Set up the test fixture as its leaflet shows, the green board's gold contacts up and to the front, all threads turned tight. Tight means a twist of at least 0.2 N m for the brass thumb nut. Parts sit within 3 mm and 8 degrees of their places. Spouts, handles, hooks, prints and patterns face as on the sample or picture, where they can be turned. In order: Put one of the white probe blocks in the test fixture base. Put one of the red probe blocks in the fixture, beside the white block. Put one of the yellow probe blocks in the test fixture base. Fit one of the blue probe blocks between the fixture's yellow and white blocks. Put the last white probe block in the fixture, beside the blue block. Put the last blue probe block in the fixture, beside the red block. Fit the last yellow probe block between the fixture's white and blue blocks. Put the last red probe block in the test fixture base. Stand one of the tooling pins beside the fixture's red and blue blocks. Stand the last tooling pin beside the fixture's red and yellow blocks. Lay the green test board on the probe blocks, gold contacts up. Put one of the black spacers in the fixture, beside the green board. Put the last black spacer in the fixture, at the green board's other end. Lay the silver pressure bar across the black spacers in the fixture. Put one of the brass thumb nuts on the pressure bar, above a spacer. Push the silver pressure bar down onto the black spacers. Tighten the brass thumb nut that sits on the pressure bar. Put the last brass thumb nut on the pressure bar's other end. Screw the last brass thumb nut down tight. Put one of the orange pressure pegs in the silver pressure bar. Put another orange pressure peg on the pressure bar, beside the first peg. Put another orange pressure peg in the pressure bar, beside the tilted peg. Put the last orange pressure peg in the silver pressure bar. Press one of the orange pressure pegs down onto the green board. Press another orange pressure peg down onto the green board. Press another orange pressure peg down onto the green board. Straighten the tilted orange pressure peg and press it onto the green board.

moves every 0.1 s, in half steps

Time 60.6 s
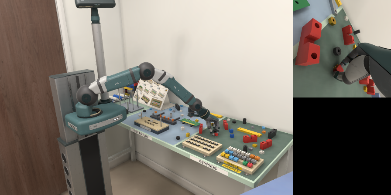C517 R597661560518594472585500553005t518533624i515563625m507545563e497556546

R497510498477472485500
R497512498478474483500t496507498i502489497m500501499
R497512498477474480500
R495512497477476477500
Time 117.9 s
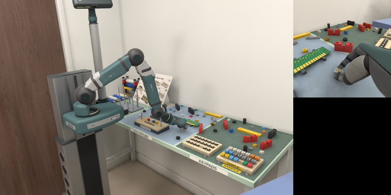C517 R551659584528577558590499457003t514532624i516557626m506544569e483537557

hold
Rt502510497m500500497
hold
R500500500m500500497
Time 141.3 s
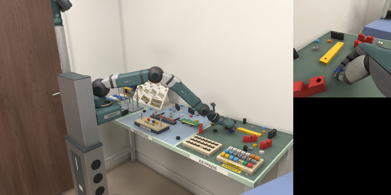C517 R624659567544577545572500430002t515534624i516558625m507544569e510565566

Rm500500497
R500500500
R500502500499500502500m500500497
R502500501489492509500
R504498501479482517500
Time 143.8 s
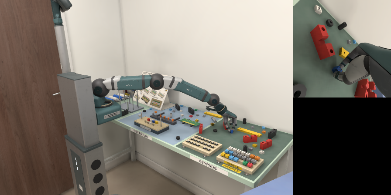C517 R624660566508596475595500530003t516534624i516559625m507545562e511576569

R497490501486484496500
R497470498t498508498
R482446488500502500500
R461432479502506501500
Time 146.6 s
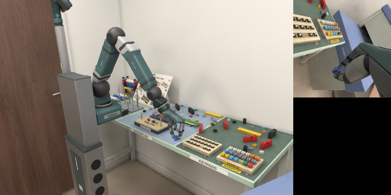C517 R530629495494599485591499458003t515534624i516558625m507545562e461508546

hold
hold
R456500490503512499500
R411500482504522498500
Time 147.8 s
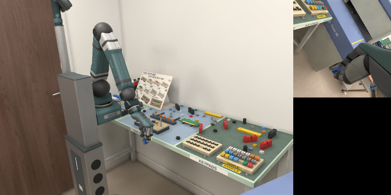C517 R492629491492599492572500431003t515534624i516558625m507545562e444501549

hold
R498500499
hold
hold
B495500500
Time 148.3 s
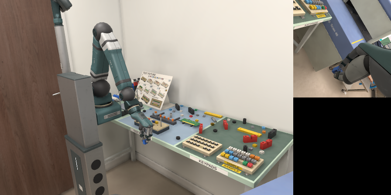C517 R492629491492599492572500431003t515534624i516558625m507545562e444501549

B483500500
B469500500
B460500500
B463500500
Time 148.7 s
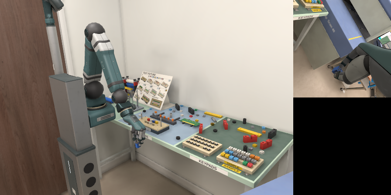C517 R481629482493599492572500431003t515534624i516558625m507545562e436501542

B477500500
B493500501
B501500506
B502500513
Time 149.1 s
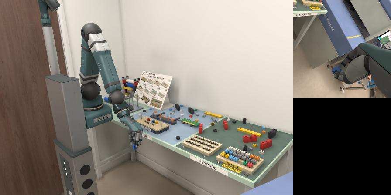C517 R480629481492599491573500432003t515534624i516558625m507545562e431501538

B500500520
R498500499 B499500527
B500500534
B500500540
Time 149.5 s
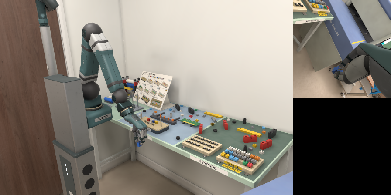C517 R486629487493599491579500438003t515534624i516558625m507545562e432501540

B500500545
B500500551
R500500500 B500500557
B500500562
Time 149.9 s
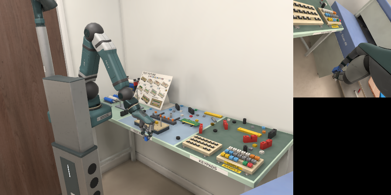C517 R493629499495599490586500449003t515534624i516558625m507545562e434501545

B500500566
B500500570
B500500574
R501500503 B500500578
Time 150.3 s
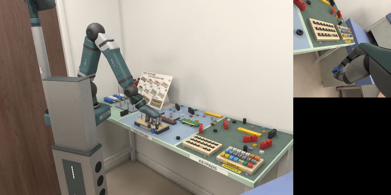C517 R502629519497599489595500468003t515534624i516558625m507545562e434501551

B500500581
B500500583
B500500584
B500500586
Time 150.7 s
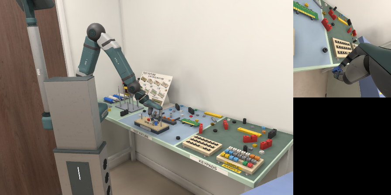C517 R507629548500599489600500495003t515534624i516558625m507545562e433501559

B500500587
B500500587
B500500586
B500500585
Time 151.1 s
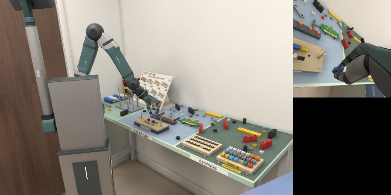C517 R504629575503599489598500521003t515534624i516558625m507545562e430501567

B500500584
B500500582
B500500579
B500500576
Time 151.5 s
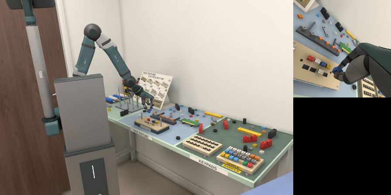C517 R497629596505599490591500541003t515534624i516558625m507545562e425501573

B500500572
B500500568
B500500563
R500500500 B500500558
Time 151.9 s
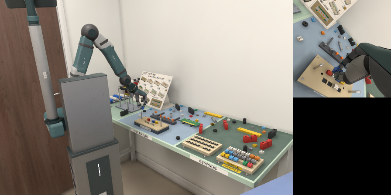C517 R484629616507599491580500561003t515534624i516558625m507545562e420501577

B500500553
B500500547
B500500541
B500500535
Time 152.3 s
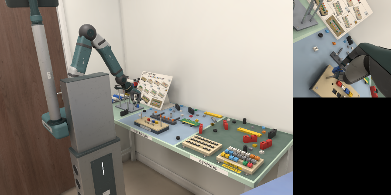C517 R475629626508599492571500571003t515534624i516558625m507545562e416501579

R501498498 B500500529
B500500523
R500500500 B500500516
B500500508
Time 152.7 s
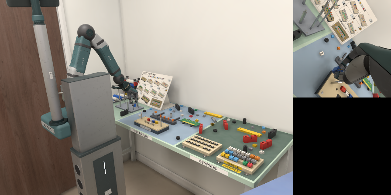C517 R470629630509599493566500575003t515534624i516558625m507545562e414501580

R502500501 B496500502
B485500500
B469500499
R503500495 B457500499
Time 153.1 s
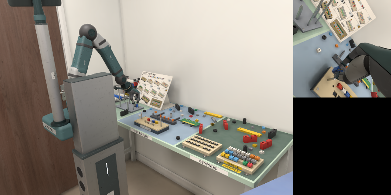C517 R474629626509599492566500575003t515534624i516558625m507545562e418501576

B452500499
B457500500
B469500500
B486500500
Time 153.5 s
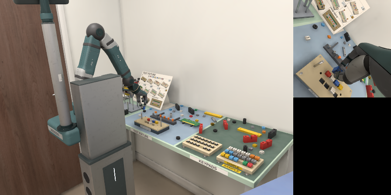C517 R488629612508599493566500575003t515534624i516558625m507545562e431501563

hold
hold
hold
hold
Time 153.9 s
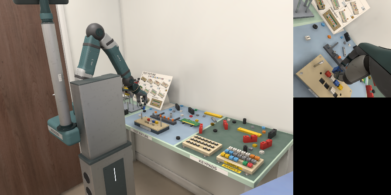C517 R488629613509599493566500575003t515534624i516558625m507545562e431501563

hold
hold
hold
hold
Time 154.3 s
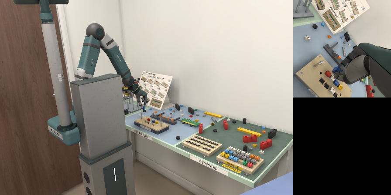C517 R488629613509599493566500575003t515534624i516558625m507545562e431501563

hold
hold
R502514497500502500500
R506534492
R507558486500504500500
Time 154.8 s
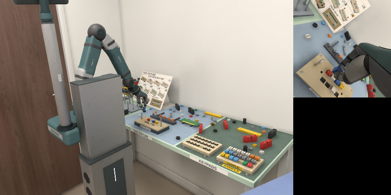C517 R488632612509599493567500574003t515534624i516558625m507545562e434503564

R508574484500506500500
R507576486503506499500
R507566490
R502548494500502500500
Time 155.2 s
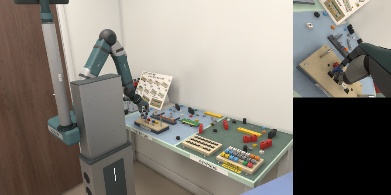C517 R489646609508599493570499572003t515534624i516558625m507545562e447511573

R499532497
R500520500
R500516500
R500510500
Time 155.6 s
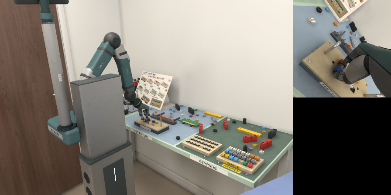C517 R489653609508599493570499572003t515534624i516558625m507545562e451515576

hold
hold
Rt502507498i501494498
Rt500502499i500498499
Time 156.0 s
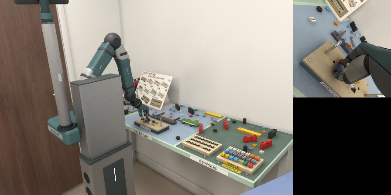C517 R489653609508599493570499572003t515534624i516559625m507545562e451515577

Rt500499500i500501500
Rt500497500i500502500
Ri500502500
hold
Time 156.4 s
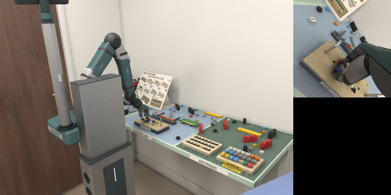C517 R489653609508599493570499572006t515532624i516561625m507545562e451515577

hold
hold
R498498499
R498486499
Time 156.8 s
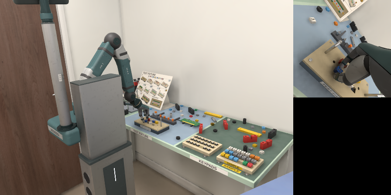C517 R489653609508599493570499572007t515531624i516561625m507545562e451515576

R499468502i500501500m500499503
R496446509500498500500m500499504
R493430524500494500500i499501500m499499508
R485434552502490501500
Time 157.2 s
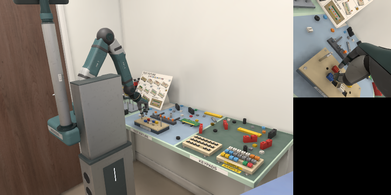C517 R488641612509599494568499574007t515531624i515562625m506544569e443508571

R476448575502486504500i500501500m500500503
R466468590502482504500m500500502
R457482594502480504500m500500502
R450492594502480504500
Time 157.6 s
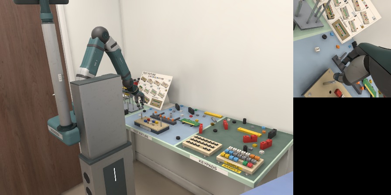C517 R481635631507600496558500582007t515531624i516563625m506543572e435506573

R447498594503482502500m500500502
R446500596505482503500m500500502
R444500595502482504500m500500502
R437500591502482504500
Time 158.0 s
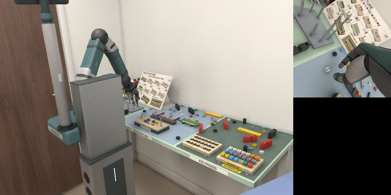C517 R470634650505600498546500589007t515531624i516564625m506543574e432508581

R432500584502484504500
R425500577502484504500
R417500570502482504500
R410500563502482504500
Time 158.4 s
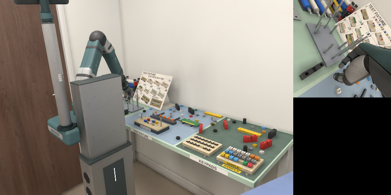C517 R454634666502600499534500594007t515531624i516564625m506543574e428511588

R406500558502482504500
R406500555502482504500
R407500556502482504500
R407502556502484504500
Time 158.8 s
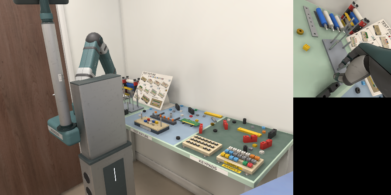C517 R435635677500600500522500598007t515531624i516564625m506543574e421513593

R407504556502484504500
R411514558499486504500
R417526560499488504500
R431540557501490503500
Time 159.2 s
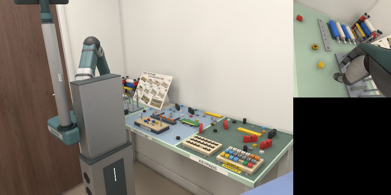C517 R418639690497600500512501599007t515531624i516564625m506543574e415519601

R444548552501492503500
R460540538
R476528525502498501500
R487514513
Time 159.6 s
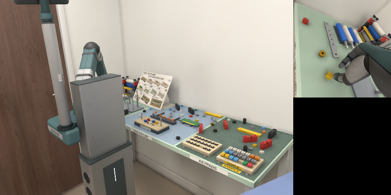C517 R410646697496600500509501600007t515531624i516564625m506543574e412527609

hold
hold
hold
R501508498t500494500i499505500
R503516499
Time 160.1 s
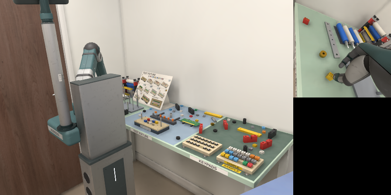C517 R410648697496600500509500600011t515528624i515566625m506543574e411528610

R503522499
R503524499
R501524498
R501524498
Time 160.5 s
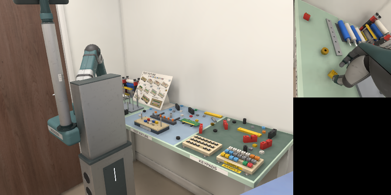C517 R411652697496600500509500600015t515525624i515568625m506543574e412531613

R501524498
R500524500
R500522500
R500522500
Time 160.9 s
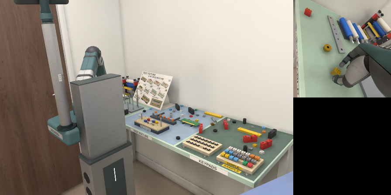C517 R411658697496600500509500600015t515525624i515568625m506543574e412534615

hold
hold
hold
hold
R500502500t500504500i500496500
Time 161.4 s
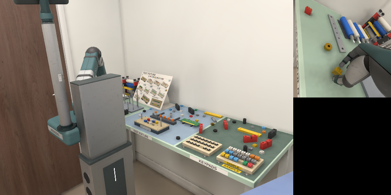C517 R411659697496600500509500600015t515525624i515568625m506543574e412535616

R500502500502502501500
R500502500t500504500i500496500
R500500500500500500500t500503500i500496500
Rt500503500i500496500
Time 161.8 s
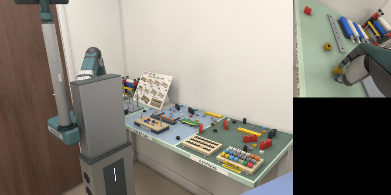C517 R411659697496600501509500600008t515530624i515563625m506543574e412536616

Rt500503500i501495500
Rt500503500i501495500
Rt500503500i501495500
R500502500t500499500i500499500
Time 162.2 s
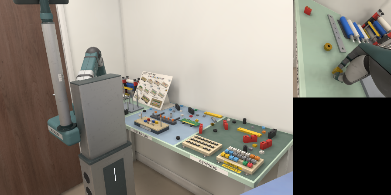C517 R411659697496600501509500600004t515532624i516559626m506543574e412535616

R500502500500498500500t500503499i500497498m500500499
R498502499500490493500t501507498i501493497m500500497
R498502499500480486500t501510497i501491497
R498502499501474481500m500500497
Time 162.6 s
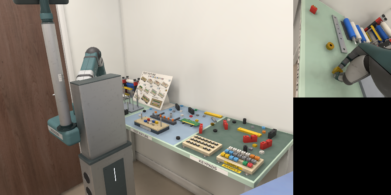C517 R411659697503600501499499600002t515533624i516558625m506544572e411536616

R497502501501472481500m500500497
R497502501501472481500m500500497
R497502498502474479500m500500497
R497504498503474481500m500500497
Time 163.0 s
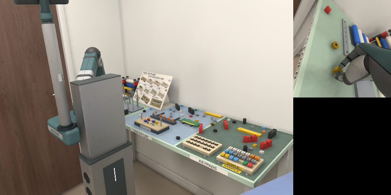C517 R411659697517598504479500598002t516534624i516558625m507544568e410536616

R497504498505474482500
R499504497506474480500t500508498m500500497
R499502497506476480500
R499488497503484488500m500500497
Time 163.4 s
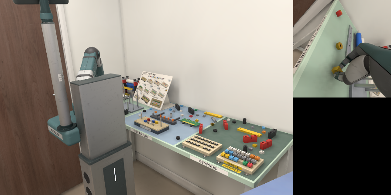C517 R411659697529595512462500593002t516533624i516558625m507544565e410535616

R502468497
R511440488500502500500
R523420477501506503500m500501499
R537414462499512504500
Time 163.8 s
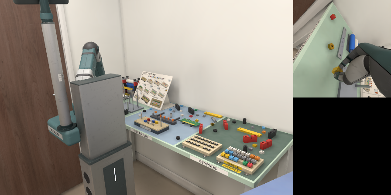C517 R414646693529595512464499593003t515533624i516558625m507545563e410527609

R550422449498514503500
R566438443498518503500
R580456441498522503500
R592478441499526504500
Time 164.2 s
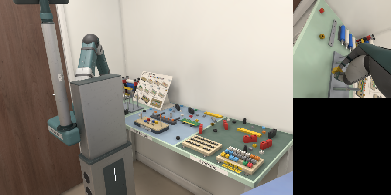C517 R428634681528596507478499597003t515533624i516558625m507545563e415515597

R598492443499528504500
R600498444498528503500
R603500443498528503500
R604500442499530504500
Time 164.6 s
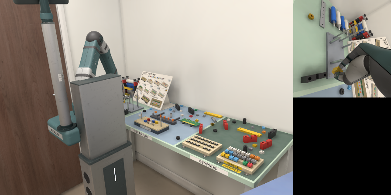C517 R448634669525597501499499600003t515533624i516558625m507545563e422511590

R602500441499530504500
R598500436499530504500
R593500429499530504500
R584500421501530503500
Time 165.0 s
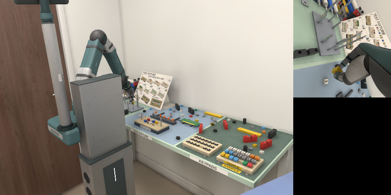C517 R465634658522598497518499598003t515533624i516558625m507545563e429510585

R574500410501530503500
R566500405501530503500
R562500400499530504500
R560500398501532506500
